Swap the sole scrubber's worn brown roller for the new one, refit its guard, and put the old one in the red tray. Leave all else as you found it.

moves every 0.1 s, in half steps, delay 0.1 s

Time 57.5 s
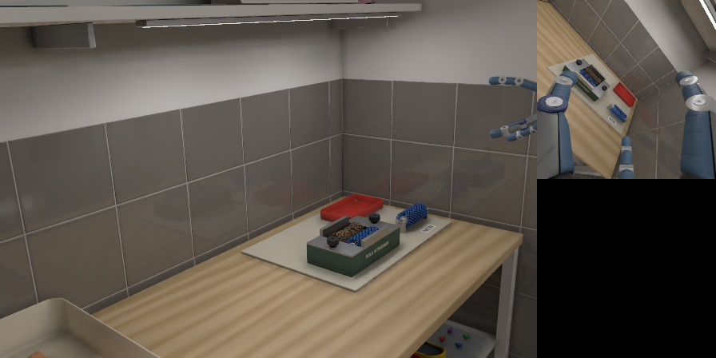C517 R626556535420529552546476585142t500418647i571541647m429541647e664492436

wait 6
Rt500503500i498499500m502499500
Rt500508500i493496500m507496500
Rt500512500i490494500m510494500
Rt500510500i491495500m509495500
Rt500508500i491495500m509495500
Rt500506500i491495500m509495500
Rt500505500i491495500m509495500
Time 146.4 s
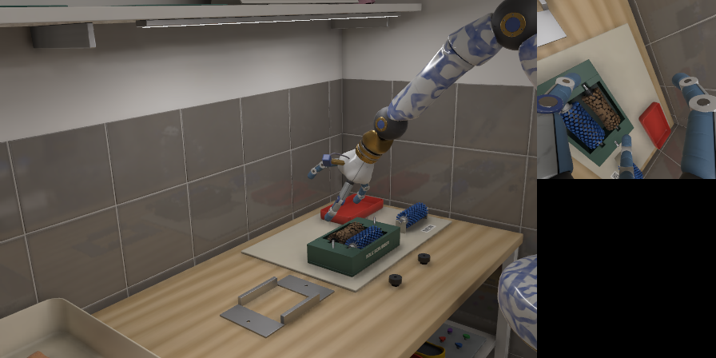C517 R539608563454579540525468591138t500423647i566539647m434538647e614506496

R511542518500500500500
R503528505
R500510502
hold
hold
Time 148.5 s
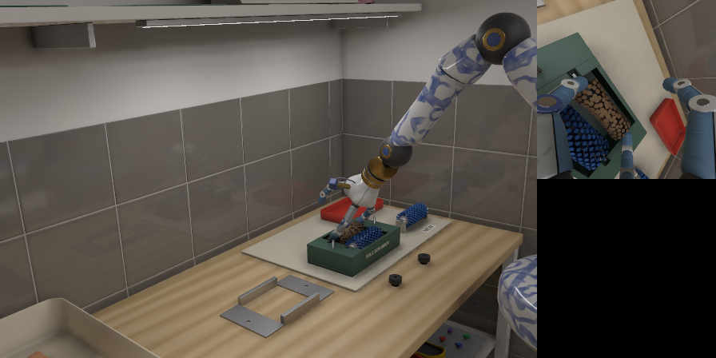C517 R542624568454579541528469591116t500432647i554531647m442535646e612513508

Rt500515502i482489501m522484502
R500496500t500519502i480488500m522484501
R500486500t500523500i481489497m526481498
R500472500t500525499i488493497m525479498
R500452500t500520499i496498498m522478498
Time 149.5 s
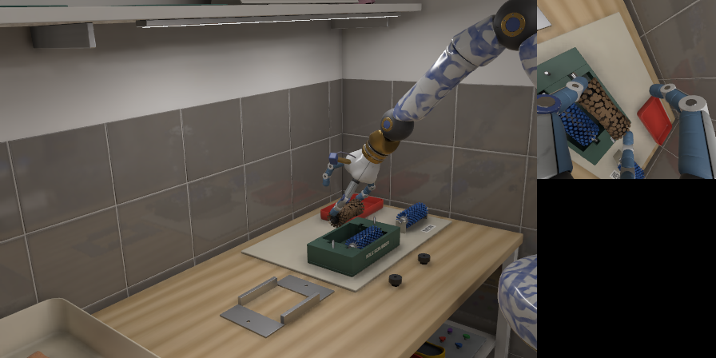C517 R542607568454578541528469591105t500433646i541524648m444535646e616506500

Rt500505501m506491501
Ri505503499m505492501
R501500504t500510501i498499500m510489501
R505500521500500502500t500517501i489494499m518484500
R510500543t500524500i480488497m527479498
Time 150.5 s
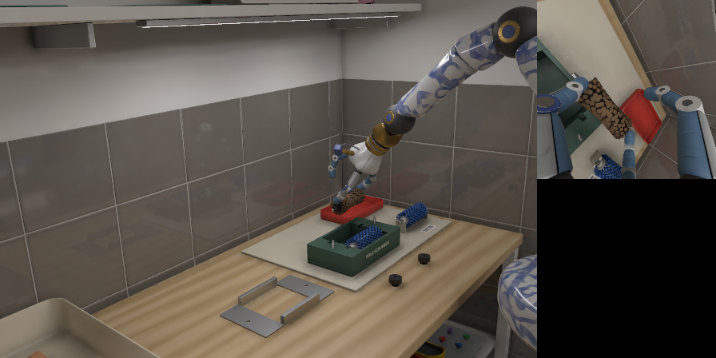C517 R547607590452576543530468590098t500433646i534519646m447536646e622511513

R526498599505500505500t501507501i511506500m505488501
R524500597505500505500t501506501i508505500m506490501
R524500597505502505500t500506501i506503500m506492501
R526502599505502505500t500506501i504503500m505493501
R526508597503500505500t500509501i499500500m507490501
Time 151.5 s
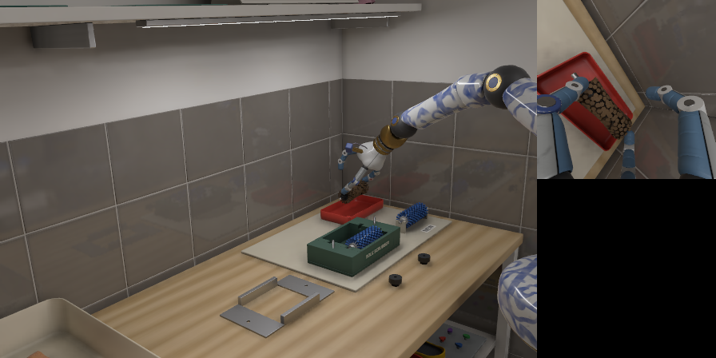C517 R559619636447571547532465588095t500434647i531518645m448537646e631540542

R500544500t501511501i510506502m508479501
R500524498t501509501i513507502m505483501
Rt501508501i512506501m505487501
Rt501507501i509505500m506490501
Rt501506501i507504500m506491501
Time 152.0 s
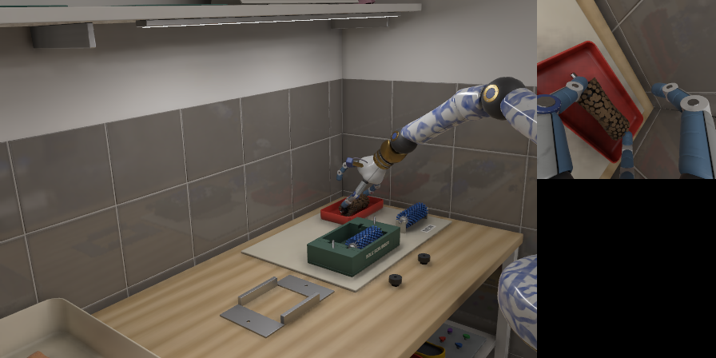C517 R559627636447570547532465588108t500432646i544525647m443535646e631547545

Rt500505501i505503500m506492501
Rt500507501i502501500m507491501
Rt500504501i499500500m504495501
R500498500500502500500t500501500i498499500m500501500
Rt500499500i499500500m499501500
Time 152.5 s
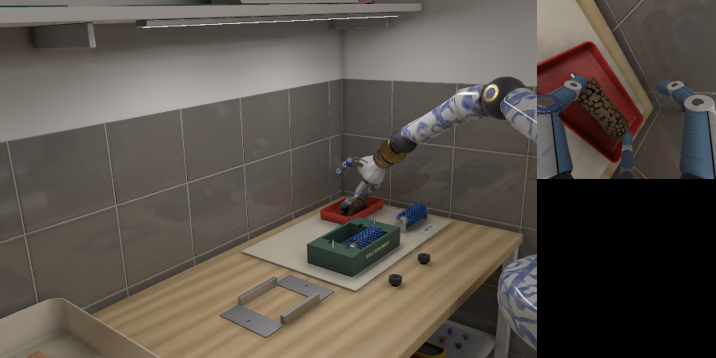C517 R559627636448570548533465588112t500431647i547528647m443535646e631547545

Rt500499500i501500500m498501500
R500500500500498500500t500498500i502501500m498500500
Rt500497500i503502500m498501500
R501488498500500500500t500495499i512507499m494503500
R505470495t500493499i517510499m489505500
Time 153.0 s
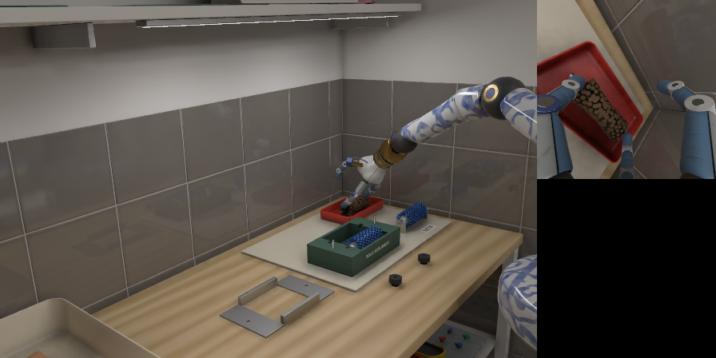C517 R559626636447570548532465588120t500427646i551530648m439537646e631546545

R523460484t500494500i515509499
R548462468498500499500t500497501m496501501
R569472452497500497500t500500501m502498501
R577482444495500495500
R581488443494500493500t500501500i501500500m503498500
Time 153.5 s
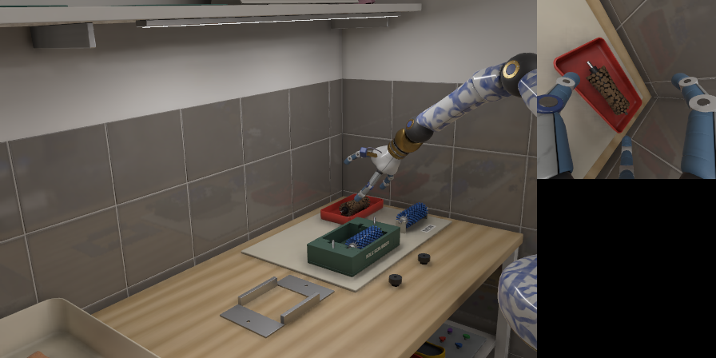C517 R570618628449572547532465588140t500422647i566538647m431540647e640534541

R583492443492500494500
R582492441492500494500
R581492443492500494500
R567500453
R547512466
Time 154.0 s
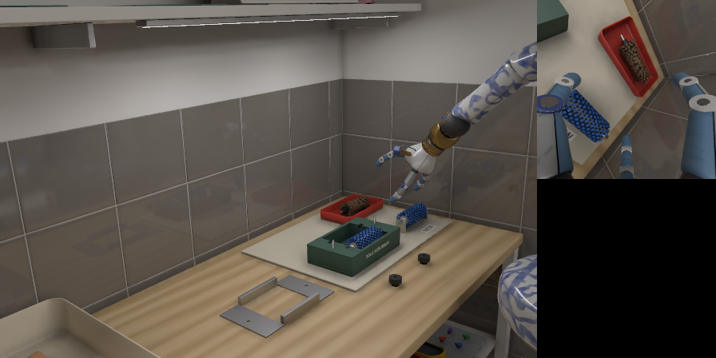C517 R593616611453576544531468590138t500423647i567538647m434538647e658519530

R528516481
R512510491
hold
R500500500500500498500
hold
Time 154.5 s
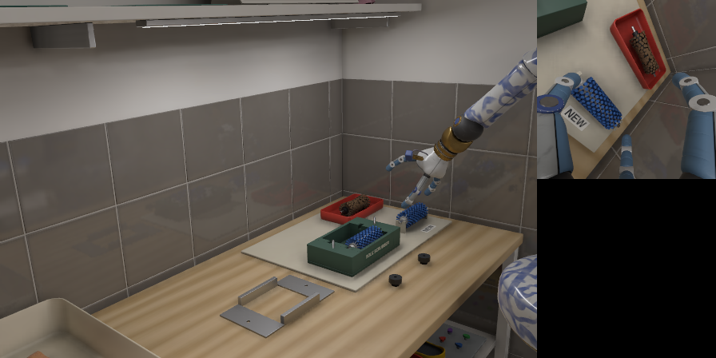C517 R596619609453577543530468590138t500423647i567538647m434538647e661519530

hold
R498514500500498500500
R496530501
R496536501500498500500
R496532499
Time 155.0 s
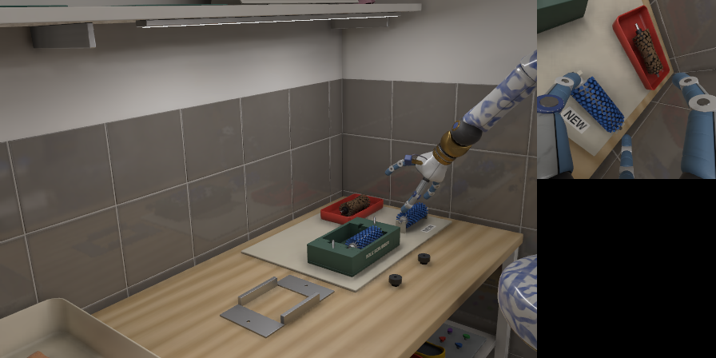C517 R596624609453577542529468590138t500423647i567538647m434538647e661522532

R496522501500498500500
R498514500
R500506500
hold
hold
Rt500505500i495497500m505497500
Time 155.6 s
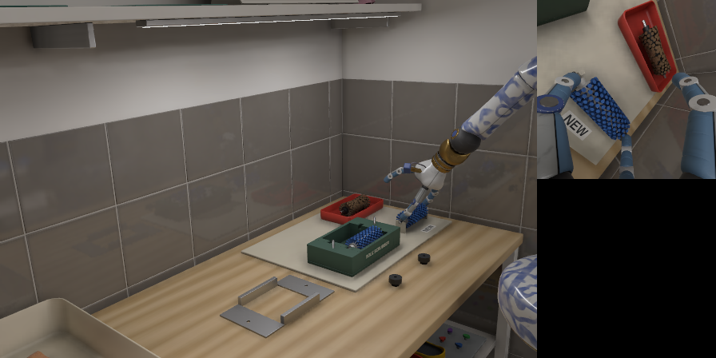C517 R595627609452577542528468591138t500423647i567538647m434538647e662524534

Rt500511500i490494500m509494500
Rt500511500i490494500m510494500
Rt500508500i490494500m510494500
Rt500498501i497499501m504497501
Rt500506502i490494502m512491502
R500498500t500515503i481490501m521485502
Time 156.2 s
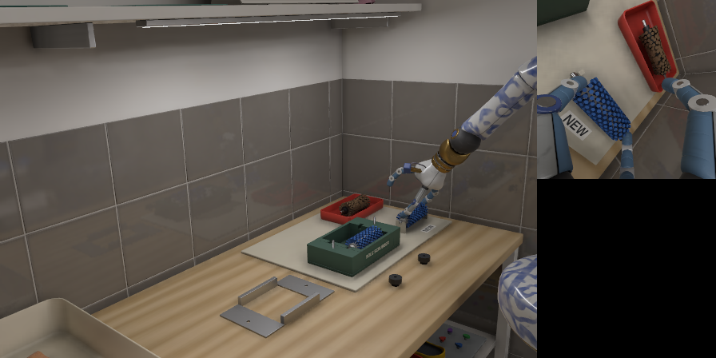C517 R595627609452577542528468591117t500431647i554531647m443535646e662524534

R500496500t500519502i479488500m522485501
R500488500t500521501i480489497m525481498
R498480500t500527499i486492496m525477497
R500466500t500523499i494496497m519475497
R500456500t500517500i505503501m510476499
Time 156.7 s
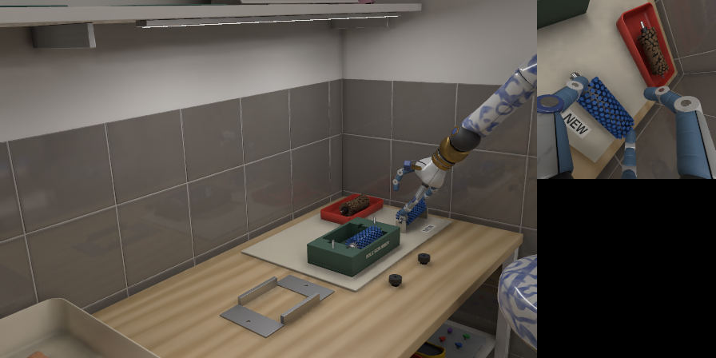C517 R595624609452577542528468591091t500434647i528516645m451539647e661522532

R500454498t501512500i512507502m506477499
R500458500t501509500i514508502m505481500e504482483
R500474500t501508501i511506501m506486501e506492490
Rt501507501i509505500m508489501e503498497
Rt500507501i506504500m507490501
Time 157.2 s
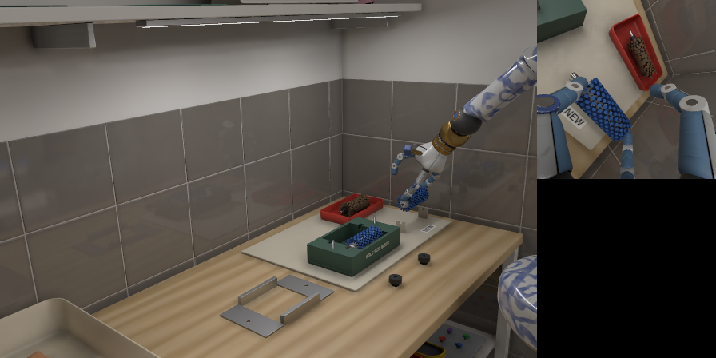C517 R595615609452577542528468590105t500433646i541524647m444535646e661518528

Rt500506501i505503500m507491501
R500496498i504502500m506492501
R490482492t500509501i499499500m509489501
R477464483t500515501i491495499m515485500
R459456467t500521501i483490498m524480499
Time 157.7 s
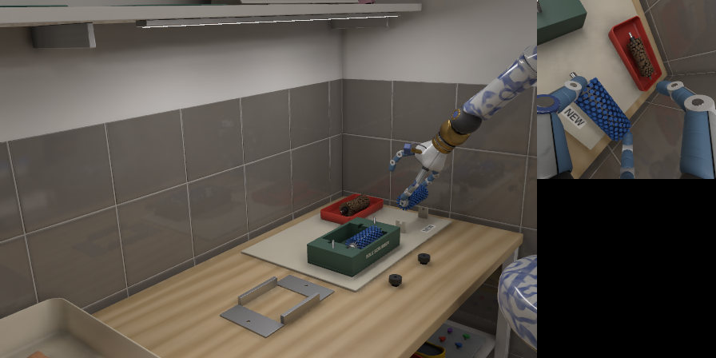C517 R594612608452577542528468591110t500432646i547527647m444535646e660515526

R441458453t500525500i481489497m528477498
R427472444t500520501i491495499m521478499
R419486438498500500500t501515501i503502501m512478500
R416494436t501512501i511506502m507480501
R416498436498500500500t501510501i512507502m505484501
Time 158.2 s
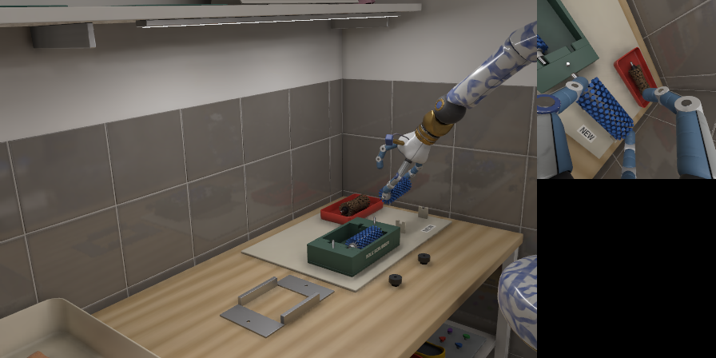C517 R576605594452577542529469591097t500432646i533519646m448536646e645507516

R416500436t501509501i510506501m506488501
R416498436t501507501i508504500m507490501
R418498436498500500500i506503500m507491501
R418502436t500506501i505502500m506491501
R426520442i503502500
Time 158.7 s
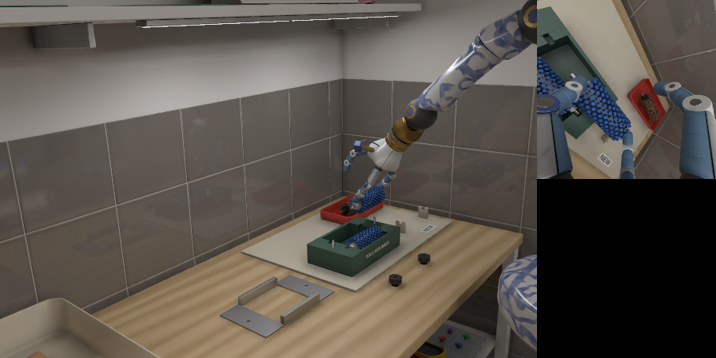C517 R554605577452578541529470591109t500432646i546526647m444535646e627505506

R436538450t500511501i497498500m510487501
R462548470t500517501i488493499m518483500
R485548489t500524500i479488497m527478498
R500530498t500525500i482490497m528476498
R502510500t500519501i494497499m520477499
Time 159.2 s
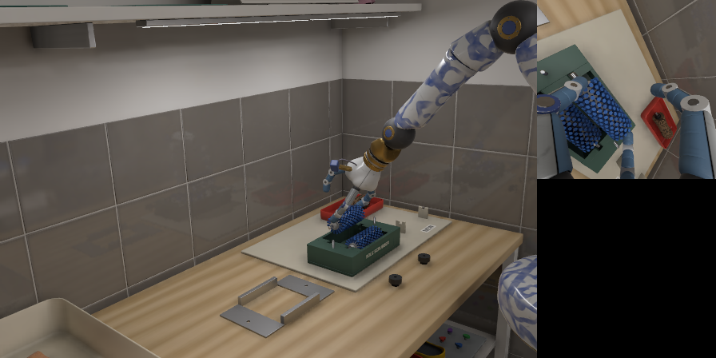C517 R542614569453578541529470591100t500433646i537521646m446536646e616509504

Rt501514501i506504501m511478500
Rt501511501i512507502m506481500
Rt501510501i512507502m505485501
Rt501509501i510506501m506488501
Rt501507501i508504500m507490501
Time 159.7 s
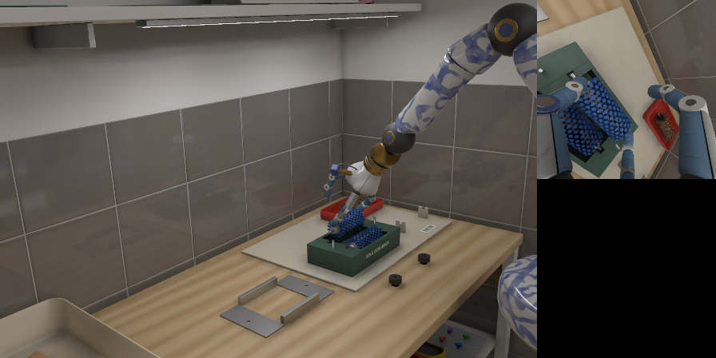C517 R543616569452578541529470591103t500432646i539522647m445535646e616509505

Ri506503500m507491501
Rt500506501i504503500m506491501
Ri503502500m506492501
R500502500t500510501i497499500m510488501
R500514500500500502500t500517501i489493499m518483500
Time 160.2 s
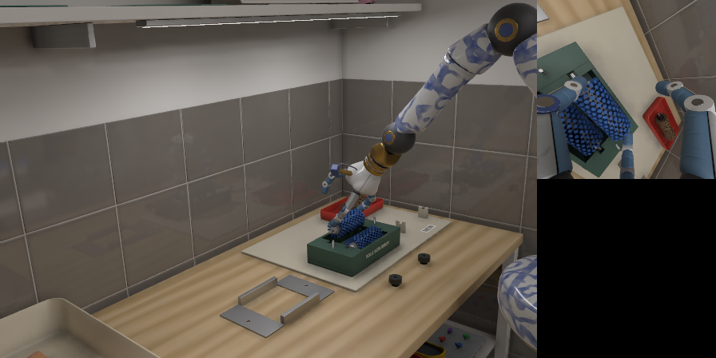C517 R543616569452578541529470591110t500432646i548528647m444535646e616509505

R498528500t500524500i480488497m526478498
R498530500t500525500i482489497m527476498
R500524500t500519501i494497499m520478499
R502520500t501514501i506504501m512478500
R500518500t501511501i512507502m507481500
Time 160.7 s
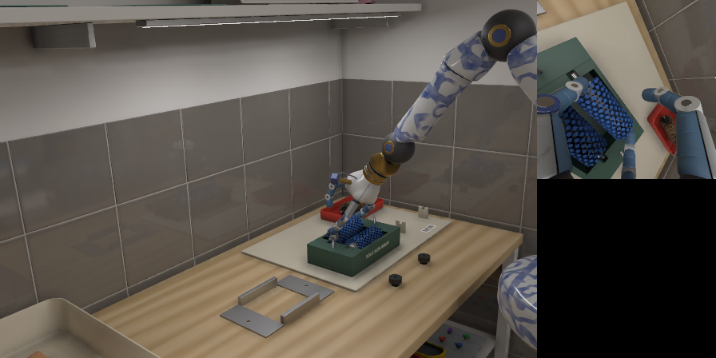C517 R542622569452577541529470591094t500433646i530517645m448537646e614512509

R500512500498502500500t501510501i512507502m505484501
R500508500498500500500t501508501i510506501m505487501
R500500500t501507501i507504500m506490501
Rt500506501i506503500
Rt500505501i503502500m505493501
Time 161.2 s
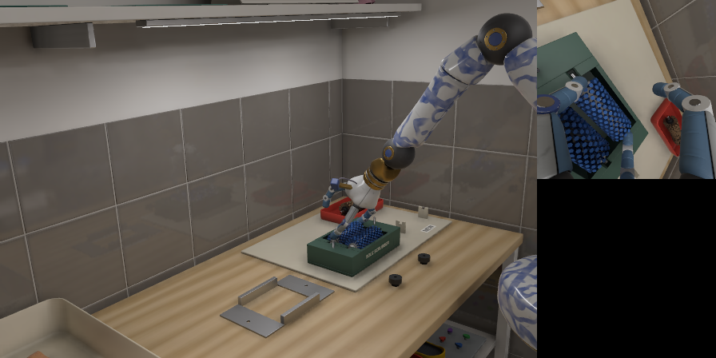C517 R542624569452578541530470591108t500432646i545526647m444535646e613513510

Rt500502500i499499500m502498500
Rt500500499i497498500m500501500
R500498500t500499500i498499500m499501500
Rt500498500i500501500m498501500
Rt500498500i502501500m498501500
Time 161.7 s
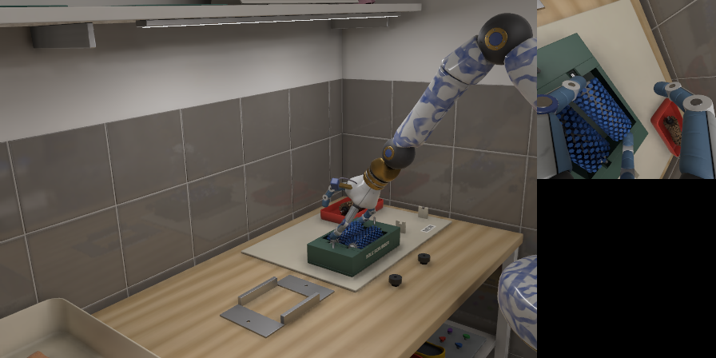C517 R542624568452577541530471591110t500430646i545526647m443537646e614513510

R500494500t500497500i507504500m495502500
R500476500t500495500i516509500m491503501
R500460498501498498500t500492501i519511500m488504501
R493460489507482486500t500490500i520511499
R484472475514462472500t500494500
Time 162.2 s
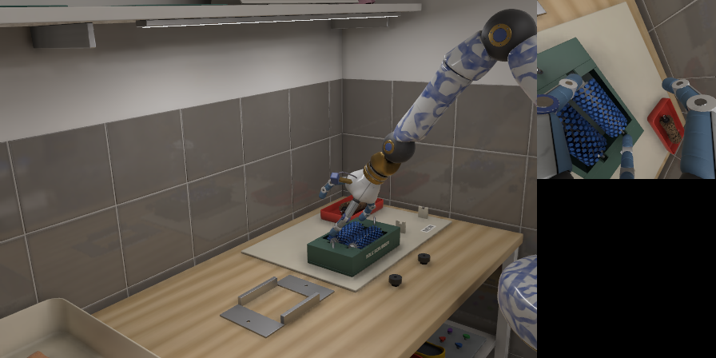C517 R542619568452578541529470591132t500424646i559534648m433540646e615511507

R474488461519444460500t500497500
R465498449522434455500t500500501
R461502444520428454500
R461500442518426454500
R463498443517424459500
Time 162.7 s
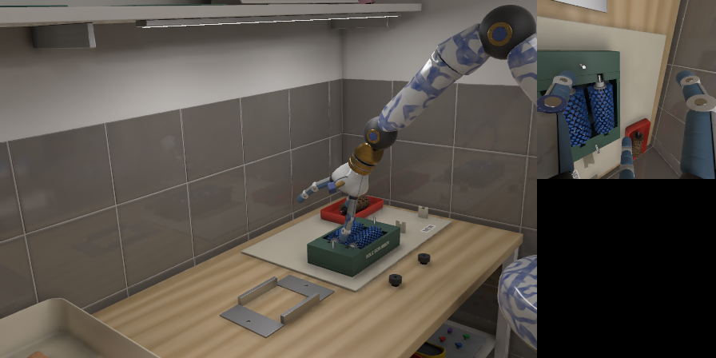C517 R534616556464588530460456580142t500417647i571541646m429542647e608511499

R463500443513422462500
R461500442509420463500
R461498444507420463500
R463500443506420468500
R461500444503416470500
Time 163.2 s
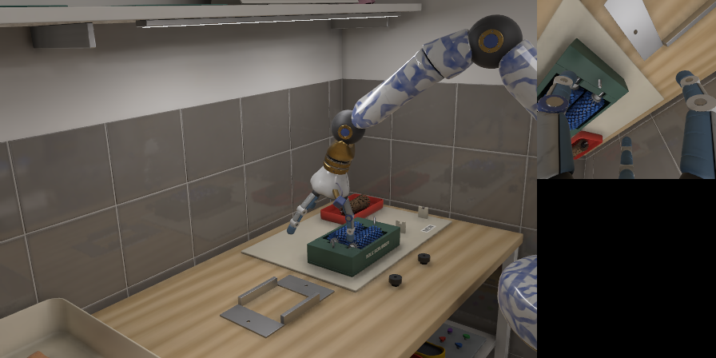C517 R526616541477595519409472530142t500418647i571541646m429542647e604515501

R461500444499416471500
R461500442498414474500
R463502443494418477500
R467504448493422479500
R474508461492438485500
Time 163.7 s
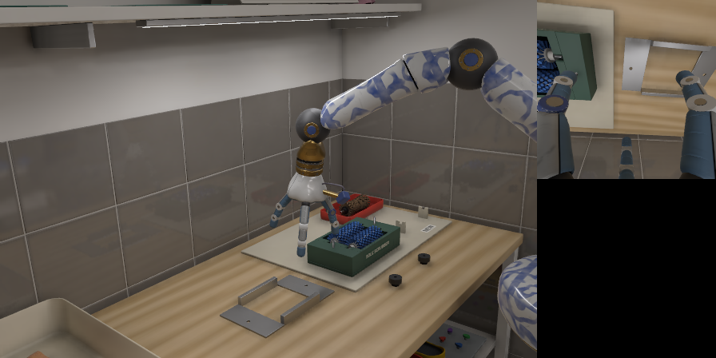C517 R515616524494600505415497448142t500418647i571541646m429542647e592528505

R480514468494456491500
R476534461497476497500
R473554457500492498500
R480560470500498500500
R493554489
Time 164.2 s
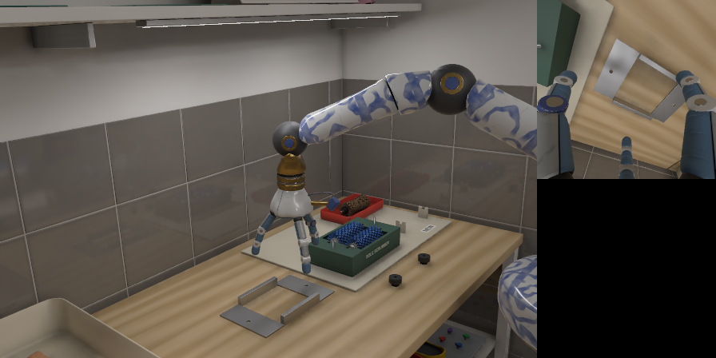C517 R508625514500600500433500426142t500418647i571541646m429542647e585538503

R500532500
hold
hold
hold
hold
Rt500492496i507504496m493504496
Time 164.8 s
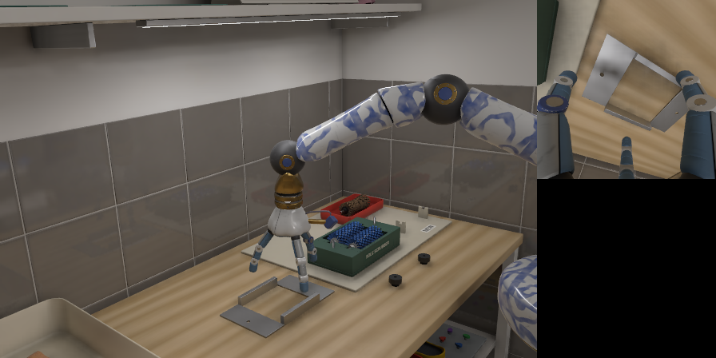C517 R508631513500600500433500426142t500418647i571541646m429542647e584540503

Rt500479487i513508492m487507492
Rt500472480
hold
hold
hold
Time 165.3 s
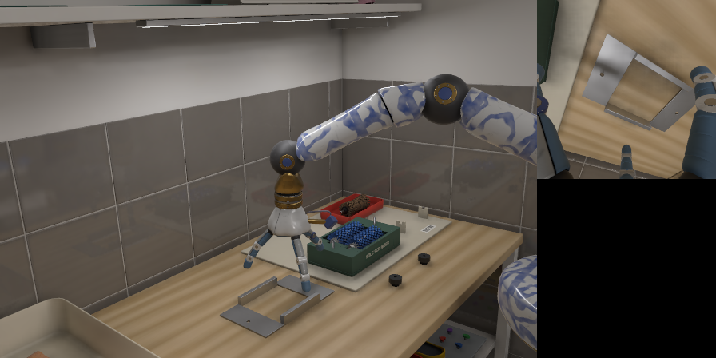C517 R508631513500600500433500426142t500389627i584548639m416548639e584540503

hold
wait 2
R500516498
R500532498
R500540500
R500538500
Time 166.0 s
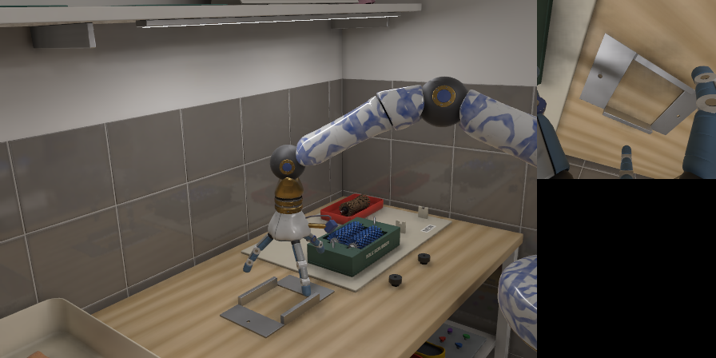C517 R508634513500600500433500426142t500388626i584549639m416548639e583541504

R501534498
R500528498
R500520500
R500514502
hold
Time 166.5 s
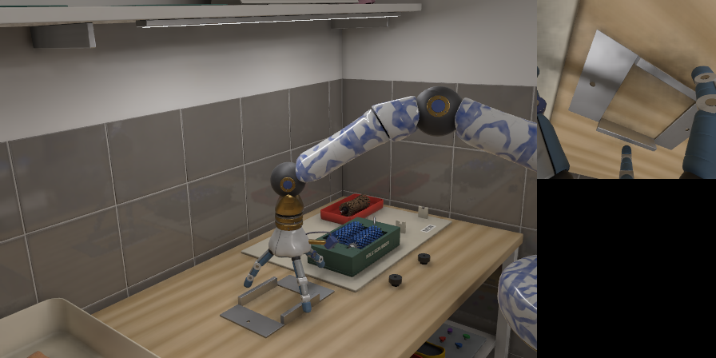C517 R508643513500600500433500426142t500388626i584549639m416548639e581546504

hold
hold
Ri489494507m512493507
Ri483490508m517490508
Ri484491507m516491507
Ri488493503m513493503
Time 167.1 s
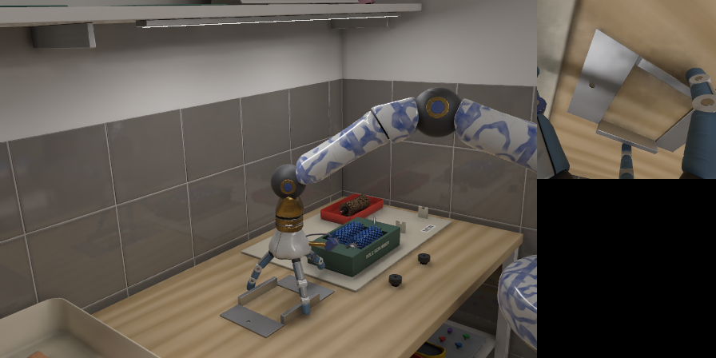C517 R508644513500600500433500426142t500388626i574542644m427542645e581546504

Ri485493503m515493503
Ri480493504m520493504
Ri474493505m526493504
Ri467494505m532494505
Ri463494505
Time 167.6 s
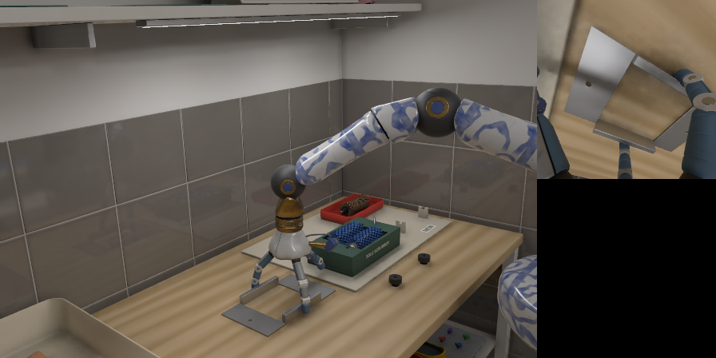C517 R508644513500600500433500426142t500388626i572537644m429536645e581546504

hold
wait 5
R502478500
R502456500
R500430500
R502414500
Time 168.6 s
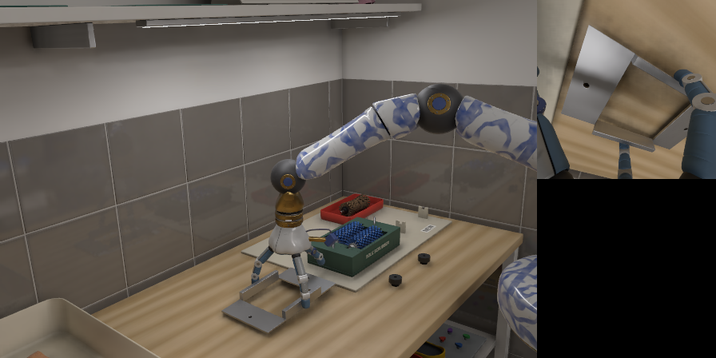C517 R508638513500600500433500426142t500388626i571536645m429536644e583542503

R508402506
R519404518
R541436541
R563468563
R572488575
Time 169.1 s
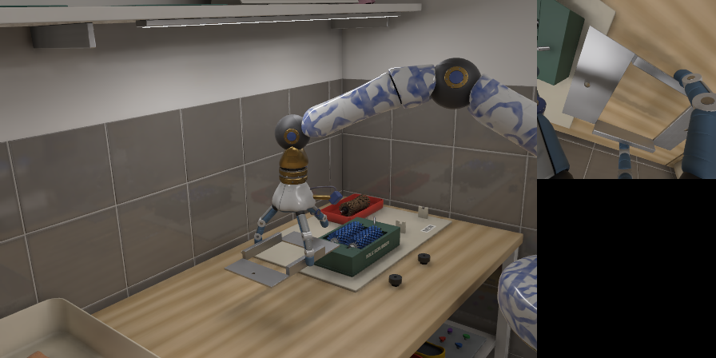C517 R513618518499600500433500426142t500388626i571536645m429536644e590531504

R574496577
R576500574500498498500
R576498576e553480539
R574498577
R575500578
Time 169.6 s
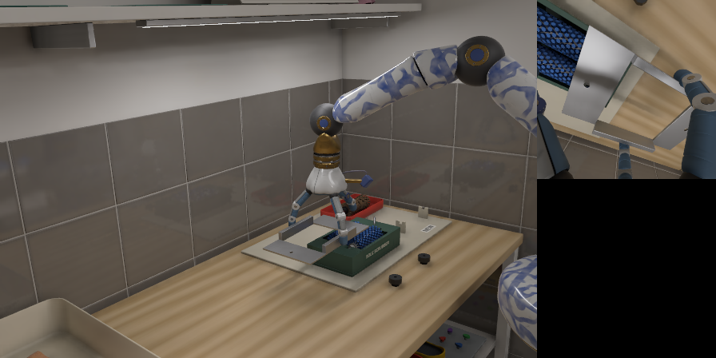C517 R534616540500600500434500425142t500388626i571536645m429536644e607522516

R571498573
R568498568
R557498556
R543498543
R524498523
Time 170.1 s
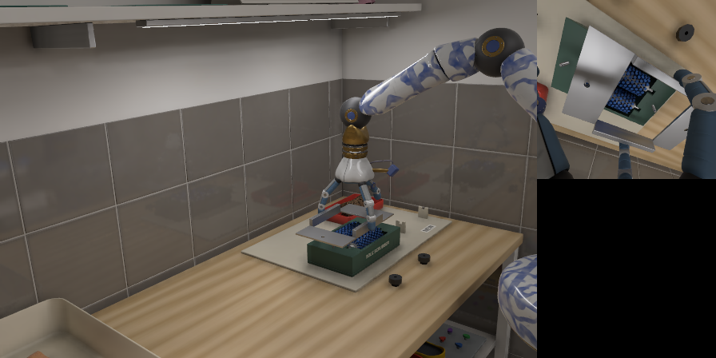C517 R551617556500600500434499425142t500388626i571536645m429536644e616520521

R508498508
hold
hold
hold
hold
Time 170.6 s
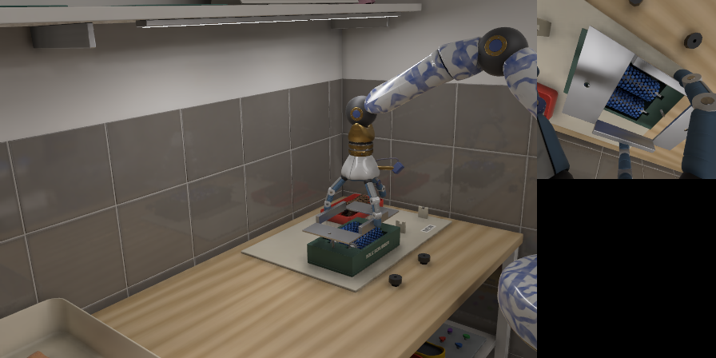C517 R554617559500600500433500425142t500388626i571536645m429536644e618520522

hold
R505504513499500502500
R512512526497500503500
R517518535497500505500
R516522533497500505500
R510522522
